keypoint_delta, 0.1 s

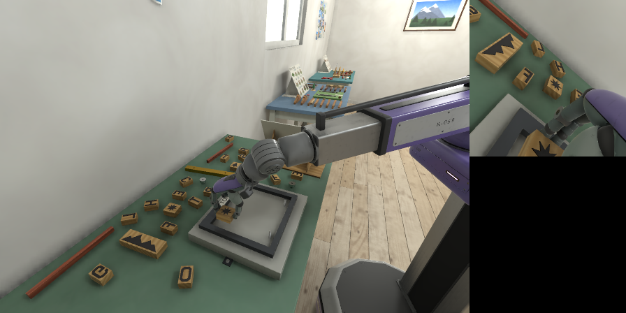R -31 449 490, 0 100 0, -89 0 45, 40, tips 15 17 122, 24 72 123, 7 72 123, -8 28 65, -17 31 56. Base. Camera 536, 0 48 88, 100 1 0

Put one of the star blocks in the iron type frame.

R500504497487501505513501492t501518496i499491499m500490497r500500498l500500501 B500500500
